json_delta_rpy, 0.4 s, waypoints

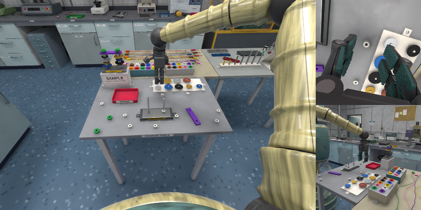R 822 -233 135, 0 0 -100, 97 -23 0, 52. Camera 130 -24 595, 70 -20 -68, -28 -96 0

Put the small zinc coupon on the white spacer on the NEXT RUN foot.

{"arm": {"position": {"x": 66.3, "y": -14.2, "z": -61.2}, "rotation": {"roll": -0.1, "pitch": -0.5, "yaw": -0.1}}}
